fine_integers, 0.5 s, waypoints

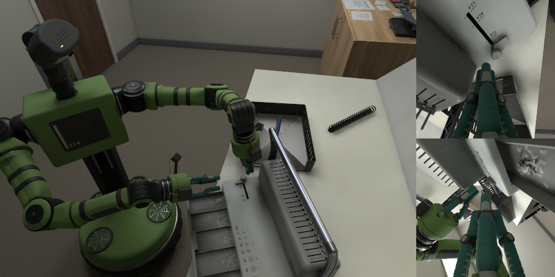R 479 315 84, 13 96 -26, -4 -25 -97, 26. L 496 434 90, 8 12 -99, -55 -82 -15, 2. Camera 922 86 722, -67 33 -67, 48 88 -5
47888,31534,8357,-18259,1311,-961,2569,49558,43432,9047,-28697,8716,-668,248

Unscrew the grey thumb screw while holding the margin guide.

48677,36004,6076,-18127,1342,-1033,2566,49536,42333,9187,-28984,10633,-734,3102
